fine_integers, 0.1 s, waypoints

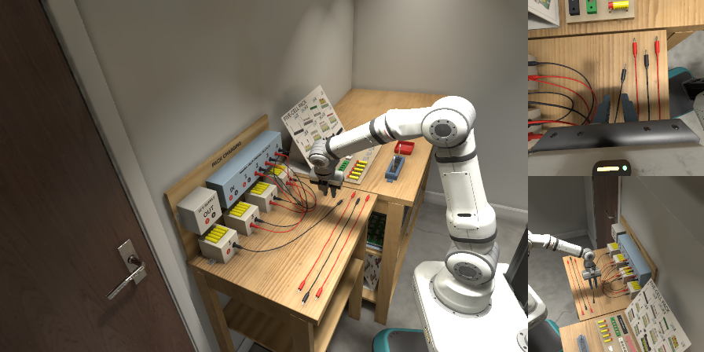R 437 -289 84, -12 -32 -94, -93 36 -1, 21. Base. Camera 454 681 821, 18 -81 -55, -98 -14 -12
43683,-28891,8427,16109,-23472,2870,2056,0,0,0

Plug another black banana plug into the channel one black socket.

41567,-31021,6606,14239,-24425,2530,2056,-72,0,-1
